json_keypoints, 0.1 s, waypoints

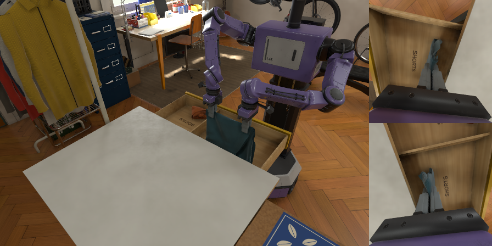R 552 -137 893, 0 0 -100, -100 0 0, 8. L 556 55 894, 1 0 -100, 100 -1 1, 8. Base. Camera 1336 416 1567, -58 -55 -60, -66 75 -5
{"right": {"points": [551.6, -137.0, 1013.4, 566.0, -137.2, 893.4, 537.8, -137.0, 893.4]}, "left": {"points": [555.2, 55.3, 1014.3, 570.2, 55.4, 894.4, 541.9, 55.5, 894.2]}, "base": [0.0, 0.0, 0.000]}

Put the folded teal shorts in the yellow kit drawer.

{"right": {"points": [533.2, -139.5, 1011.4, 546.7, -139.6, 891.5, 522.6, -139.3, 891.2]}, "left": {"points": [540.1, 56.8, 1011.3, 554.5, 56.8, 891.6, 530.0, 57.0, 891.1]}, "base": [-0.5, 0.0, 0.000]}
